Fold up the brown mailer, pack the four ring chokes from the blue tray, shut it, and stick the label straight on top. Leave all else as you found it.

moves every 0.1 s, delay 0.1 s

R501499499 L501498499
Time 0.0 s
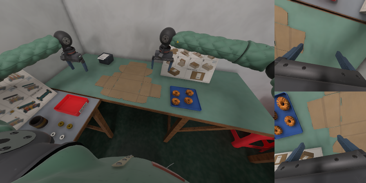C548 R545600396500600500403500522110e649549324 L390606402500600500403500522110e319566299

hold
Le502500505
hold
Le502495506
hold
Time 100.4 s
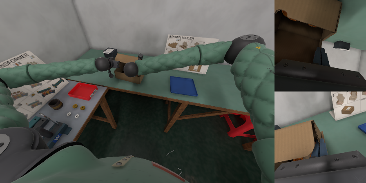C548 R510604409530547583593503464002e613543345 L461605425526547585404503528002e334569324

R501500498500500500522
hold
hold
hold
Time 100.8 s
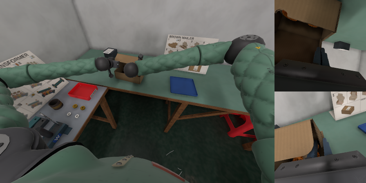C548 R510605408530547583593502464019e613543345 L461605425526548584404503528002e334569325

R499495494e494497502
R495490484e490480502
R491483477499499500540e488473502
R489477476497496499540e496476499
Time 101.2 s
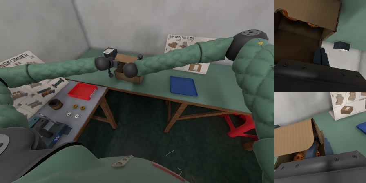C548 R508602404530547583593502465034e611538345 L461604425526548584404503528002e334568324

R490476481493491499540
R493482488490487498530
R494483495489485497500
R494483498488484497500
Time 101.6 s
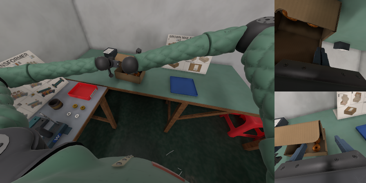C548 R504594398520555581598497478094e613529343 L461604425526548584404503527002e334569325

R494483499488484497500
R494482499488484497500e511488492
R494483499488484497500e512488492
R494484500488484498500e510491493
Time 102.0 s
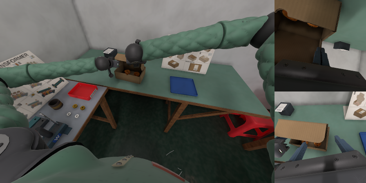C548 R501588398505569573599490503094e619523339 L461605425526548584404503528002e334569325

R495487501488484498500
R495487503488484497500
R495488504488484497500
R495491505488484497500
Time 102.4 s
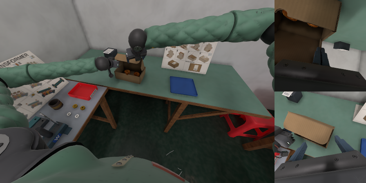C548 R499583399494579561596489525094e623518336 L461605425526548584404503528002e334569325

R495493506488484497500
R496494506488484497500
R496495507488484497500
R496496508488485498500
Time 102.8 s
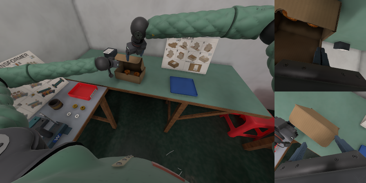C548 R497580402486589543587491548094e623518336 L461605425526548584404503528002e334569325

R496498509488484497500
R497499510488484497500
R497499511488484497500
R497500512488484497500
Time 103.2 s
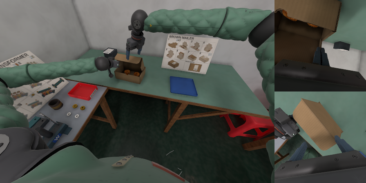C548 R495580406482596523574498568094e619522339 L461605425526548584404503528002e334569325

R496501512489484497500
R497501512489484497500
R498501511488484497500
R498502510488484497500
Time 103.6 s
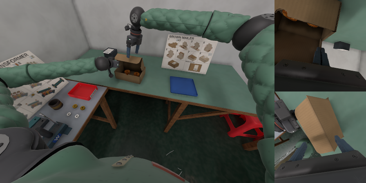C548 R493581412484599499554510584094e610527344 L461605425526548584404503528002e334569324

R499502509489485497500
R499502506489485497500
R499508505491487498500
R497518504495493499500
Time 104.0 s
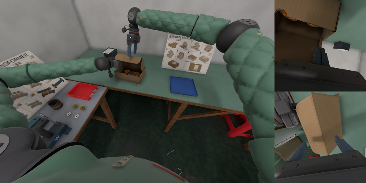C548 R492583416490597479535523591094e599531348 L461605424526548584404503528002e334569324

R497523501499497499483
R498523497
R499517496502500499500e492508503
R501507497
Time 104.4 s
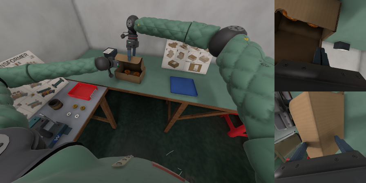C548 R491592416492597476530525592081e595537350 L461605424526548584404503528002e334569324

hold
hold
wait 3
L501497499501500500522
hold
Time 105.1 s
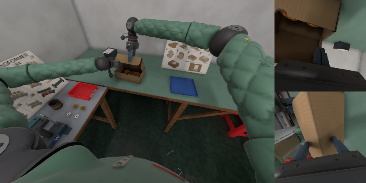C548 R491593416493597477531524592077e595536350 L461605424526548584404503528002e334569324

hold
hold
L499496493
L496491484
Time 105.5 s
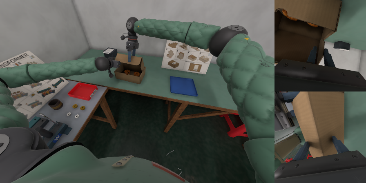C548 R491593416493597477531524592077e595536350 L461604424526548584404503528024e334569324

L490483478501501502500
L481476477500504505500
R500500498502500500500 L475473483500508508500
R500502497506500498500 L470474496500511511500
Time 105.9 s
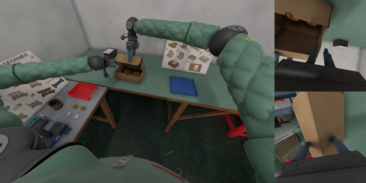C548 R491593416493597478531524592077e595536350 L455597416527549583405498531024e329565317

R500505496510500497493 L469478508500513513500
R500507496514500495500 L469480514500514514500
R500509496517500494490 L472484518500514515524
R500509495518500494492 L476489522500514515500
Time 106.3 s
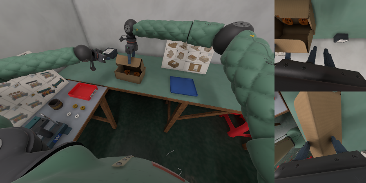C548 R491596416499600494532506595067e597533349 L442589420532554578415481549024e322558306

R500510495518500495493 L482496527500513514500
R500511494518500495500 L486502533500513514500
R499511494517500494495 L489506536500513514500e512500524
R499513493517500494500 L490508539500514515500e515498529
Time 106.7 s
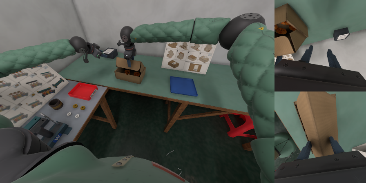C548 R490601414506598520531479593056e599527348 L435589433535561571431465564048e322556307

R499513493517500494497 L491508539500514515500e516501529
R499513493515500495500 L491508539500513515500e519505532
R499512493513500496500 L492507534500512513500e518503529
R499513492511500496500 L494506527500510511500e516502525
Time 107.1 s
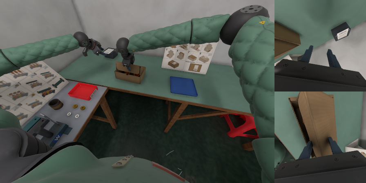C548 R490606412514591540529458586053e597522347 L431592448535568564451455574048e328556317

R499509493507500497500 L496502516500506507500
R500504495 L499499506
R501499498501500500500
R501499498 L501498498
